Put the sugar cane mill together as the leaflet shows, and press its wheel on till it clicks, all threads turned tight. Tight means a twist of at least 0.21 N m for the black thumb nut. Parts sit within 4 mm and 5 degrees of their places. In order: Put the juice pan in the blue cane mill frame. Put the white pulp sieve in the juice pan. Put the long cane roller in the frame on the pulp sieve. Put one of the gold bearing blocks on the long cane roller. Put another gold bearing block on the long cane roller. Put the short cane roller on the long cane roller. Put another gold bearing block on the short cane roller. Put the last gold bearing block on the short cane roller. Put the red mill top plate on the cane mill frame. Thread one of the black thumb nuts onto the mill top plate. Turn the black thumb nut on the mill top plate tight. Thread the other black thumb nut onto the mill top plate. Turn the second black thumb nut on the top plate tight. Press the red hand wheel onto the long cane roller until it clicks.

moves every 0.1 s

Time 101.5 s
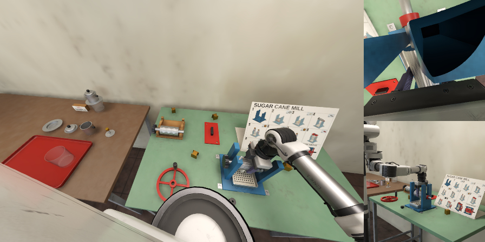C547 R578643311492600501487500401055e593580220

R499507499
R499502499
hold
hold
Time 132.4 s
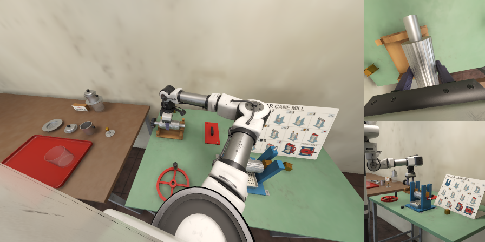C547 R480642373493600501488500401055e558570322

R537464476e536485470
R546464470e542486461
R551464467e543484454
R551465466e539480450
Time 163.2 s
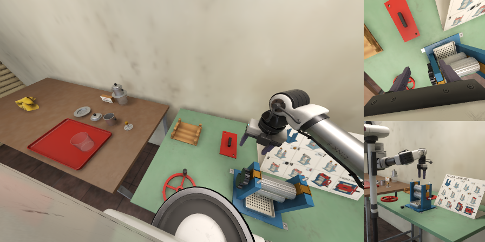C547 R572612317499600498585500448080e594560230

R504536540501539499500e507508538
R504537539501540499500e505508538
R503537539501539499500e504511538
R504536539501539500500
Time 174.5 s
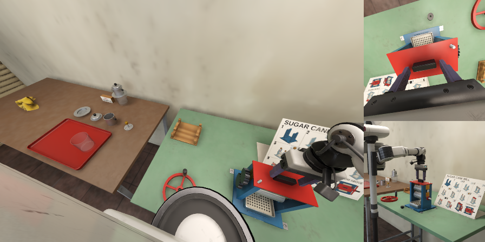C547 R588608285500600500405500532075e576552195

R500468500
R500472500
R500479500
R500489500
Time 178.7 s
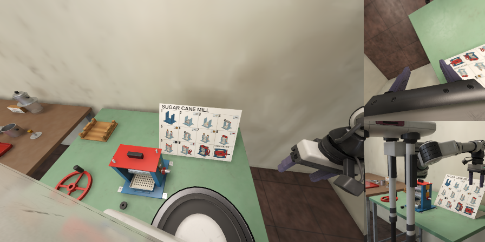C547 R588596285500600500405500532075e574547196

hold
hold
hold
hold
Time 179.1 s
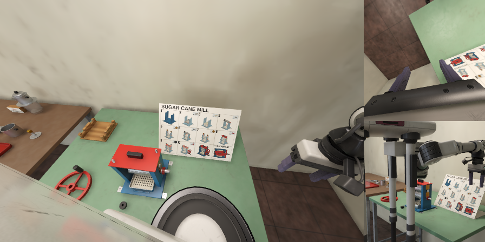C547 R588596285500600500405500532075e574547196

hold
hold
R494500510500495500481
R487500523500490500500
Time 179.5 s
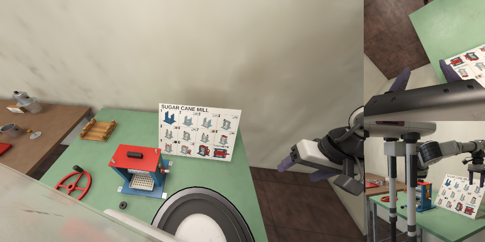C547 R587596286500600500405500530075e575547197

R479499538500484500500
R474499548500480500500
R469499555500476500500
R467499559500474500500
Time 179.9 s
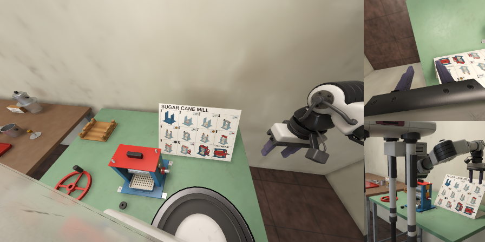C547 R577595304500600500400500504056e584544214

R466499560500474500500
R467499560501474500500
R467499560501474500500
R467500560501474500500
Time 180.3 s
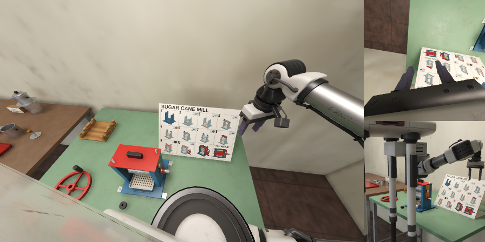C547 R565595325500600500404500472056e590543242

R466499560500474500500
R466499559500474500500
R467499559501474500500
R467500559501474501500
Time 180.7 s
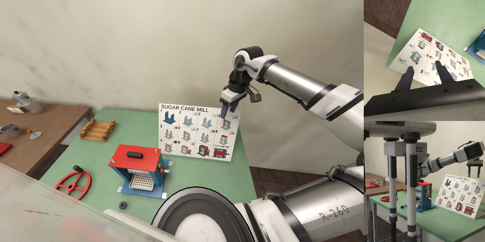C547 R549594352500600500424500435056e588544271

R467500560501474500500
R467500560500474500500
R468501560500474500500
R468504559501474500500
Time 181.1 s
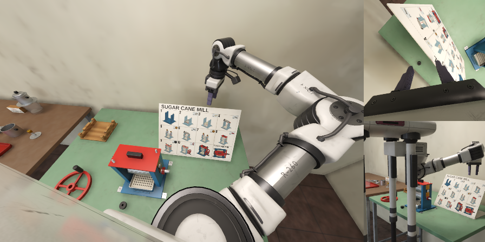C547 R537594373500600499448499415056e577548297

R470513556501476500500
R472525551501478500500
R479541542501482500500
R485554531501487500500
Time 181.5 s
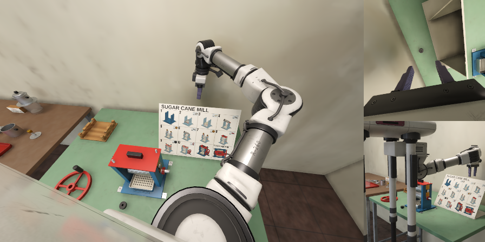C547 R524604397500600500481500402056e562555315

R493564517501493500500
R498568508501497500500
R501566502
R501559500500500500500
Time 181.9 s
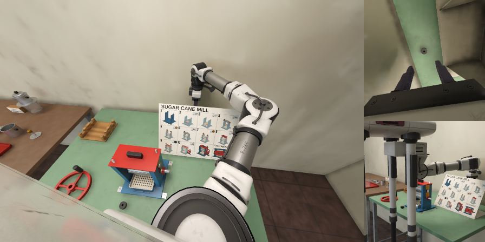C547 R521630402500600500488500401056e560568320

R501545499
R500530499
R500515500
hold
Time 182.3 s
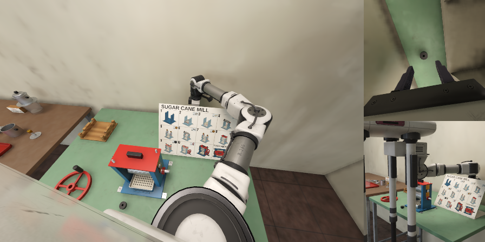C547 R521643401500600500488500401056e560575320

hold
hold
Re500492499
Re497478500
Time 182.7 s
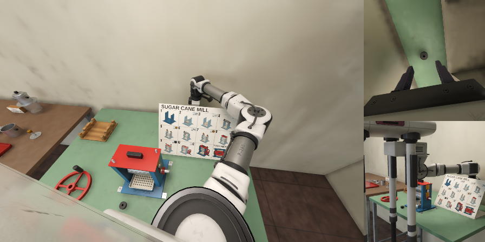C547 R521644401500600500488500401056e560574320

Re492468503
Re489465503
Re486464503
Re484466503
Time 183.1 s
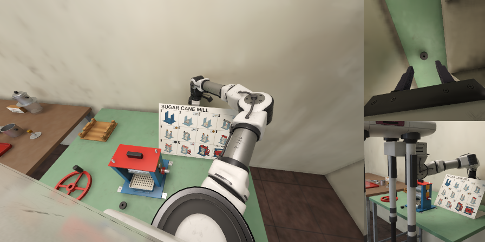C547 R521644401500600500488500401056e556561321

Re482469503
Re480472503
Re478473503
Re477476503
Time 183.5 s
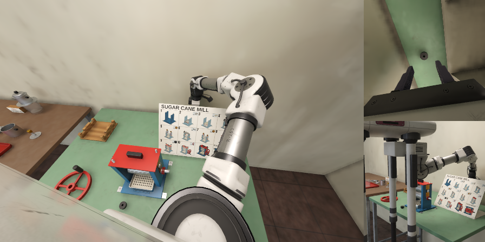C547 R522644401500600500488500401056e548549323

Re482483503
hold
hold
R500500500
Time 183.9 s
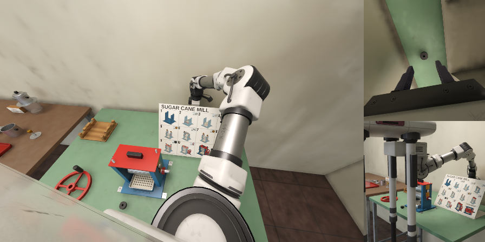C547 R522644401500600500488500401056e544545323

hold
hold
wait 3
R500503500
R501515501
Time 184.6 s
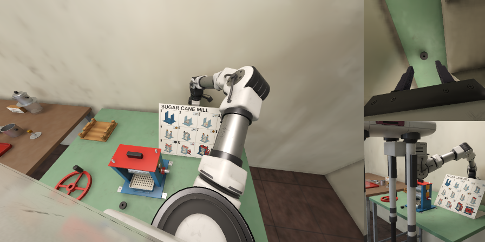C547 R522644401500600500488500401056e544545324

R502535502
R502551501
R501554499
R501540498
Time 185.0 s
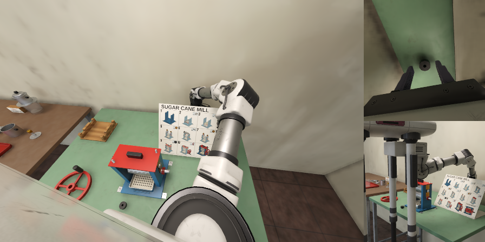C547 R522663402500600499488499401056e544556327

R500520499
hold
hold
R501500500
hold
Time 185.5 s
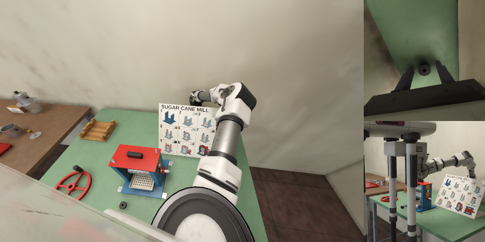C547 R522666401500600500488500401056e544559328

hold
R500500500500499500460
R500500500500499500460
R500500500500500500460
R500500500500500500460
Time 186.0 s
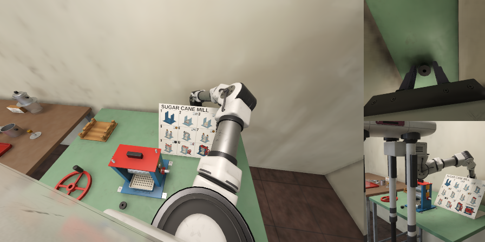C547 R522666401500600500489500401041e544559328

R500500500500500500466
hold
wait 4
R500489500e507498496
R499476500e512493492
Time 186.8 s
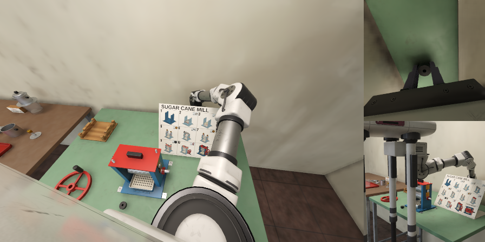C547 R522665401500600500489500401029e545559328

R500461500e517490489
R499452499e519490487
R500446500e519490486
R500444500e512484488
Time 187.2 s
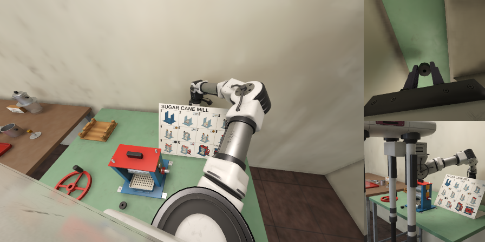C547 R522647401500600500489500401029e552555323

R501443500e507482490
R500444500e505483490
R500444500e502484492
R499444501e503488492
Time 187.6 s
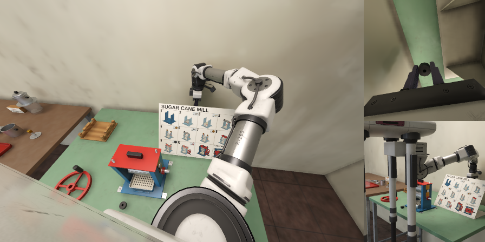C547 R522624401500600500489500401029e554547318

R500444500e504494495
R500445500e503498497
R500448500e498496499
R500452500e494490499
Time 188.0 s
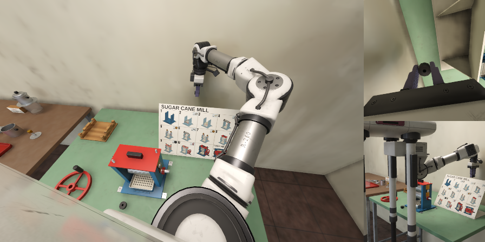C547 R522601401500600500489500401029e555545317

R500462500
R500473500
R500487500
hold
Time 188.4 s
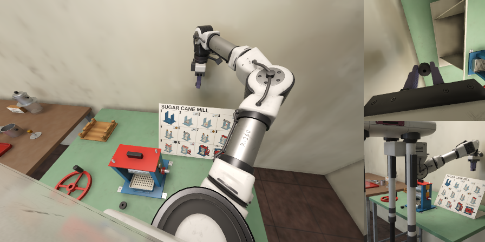C547 R522590401500600500489500401029e553541317

hold
hold
B497500500
B488501501
B475501502
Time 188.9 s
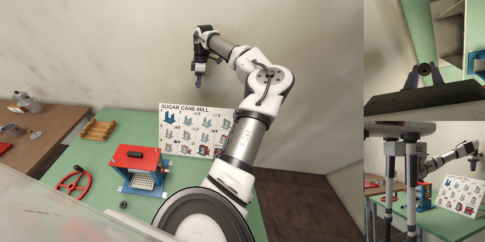C547 R522590401500600500489500401029e552541316

B461502503
B449502504
B440503505
B435503506
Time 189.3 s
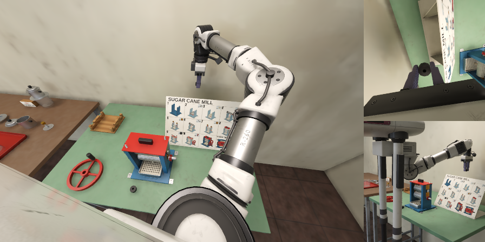C547 R522590401500600500489500401029e553541317

B432503506
B433503506
B437503505
B444503505
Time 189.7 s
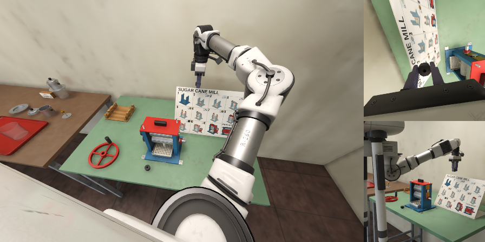C547 R522590401500600500489500401029e551541314

B454502504
B466502503
B479501502
hold
